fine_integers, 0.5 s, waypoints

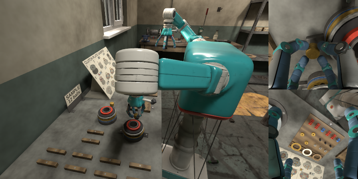R 280 -292 1152, 0 0 -100, 0 100 0, 126, tips 0 -72 123, 71 0 123, 0 71 123, -71 0 123. L 321 266 907, -1 0 -100, -68 73 1, 27, tips 0 19 123, 20 0 123, 0 -21 123, -20 0 123. Camera 155 756 1366, 29 -81 -51, -94 -34 1
28027,-29176,115226,-8,31376,-44,12610,0,-7153,12326,7126,0,12336,0,7125,12336,-7126,0,12336,32116,26579,90706,11464,-29169,-41,2666,0,1916,12348,1955,0,12335,0,-2090,12317,-2006,0,12280

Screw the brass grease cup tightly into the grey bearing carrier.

28030,-29179,115228,-9,31370,-42,12610,0,-7153,12323,7135,0,12329,0,7135,12329,-7135,0,12329,32039,26610,91221,18620,-25200,-17,2824,0,2049,12350,1984,0,12332,0,-2159,12320,-2106,0,12279
